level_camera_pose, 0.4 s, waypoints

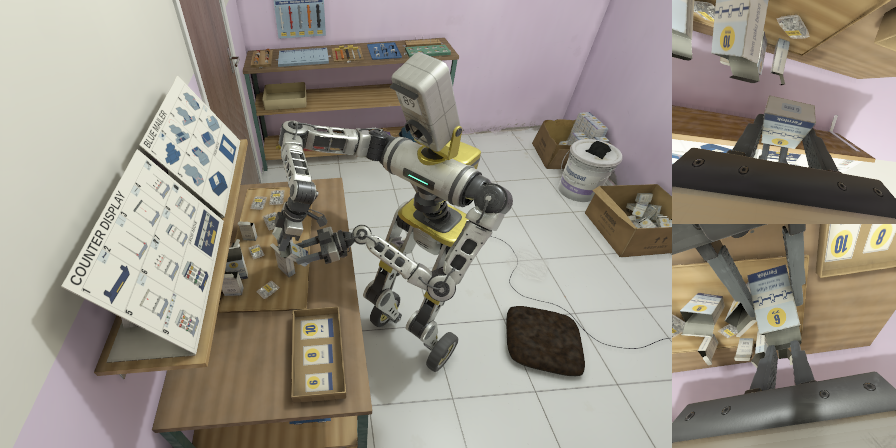R -201 866 822, -40 92 -7, 17 0 -98, 20. L -155 919 829, -97 18 -18, 18 0 -98, 51. Base. Camera 1104, -3 69 72, 100 4 0
R450716455460592493517500402020 L461730457403518482518500402051 B500500500

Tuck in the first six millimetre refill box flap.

R443717454512599502518500402020 L461730457403518482518500402049
